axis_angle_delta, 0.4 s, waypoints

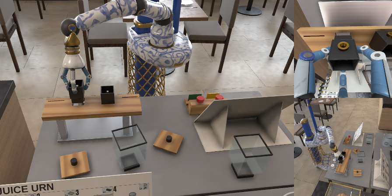R 418 -577 226, 34 -10 -94, 70 70 18, 58, tips 0 -38 146, 35 20 146, -28 16 146. Base. Camera 1359 -664 891, -72 32 -62, 39 92 3

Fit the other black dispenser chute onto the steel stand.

position: 0.0 0.0 -1.0; rotation: -0.09 -0.96 0.26 0.1; gripper: 4.3; thumb: 0.1 1.7 -0.5; index: -1.9 -1.9 -0.8; middle: 0.8 -0.6 -0.3
